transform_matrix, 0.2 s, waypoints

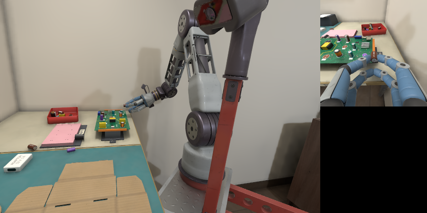R 785 -159 855, 66 60 -45, 68 -73 2, 9, tips 18 -11 147, 18 14 146, -18 5 144, -18 -6 144. Base. Camera 224 591 1129, 43 -87 -26, -88 -46 8
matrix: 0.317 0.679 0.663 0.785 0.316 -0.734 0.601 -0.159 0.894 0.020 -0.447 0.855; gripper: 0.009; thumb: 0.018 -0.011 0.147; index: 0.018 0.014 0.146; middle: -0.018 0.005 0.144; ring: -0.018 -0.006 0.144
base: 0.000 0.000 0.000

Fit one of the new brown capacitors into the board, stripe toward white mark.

matrix: 0.411 0.664 0.625 0.779 0.439 -0.745 0.503 -0.163 0.799 0.068 -0.598 0.874; gripper: 0.000; thumb: 0.018 0.006 0.138; index: 0.018 -0.011 0.134; middle: -0.018 -0.013 0.135; ring: -0.018 0.011 0.135
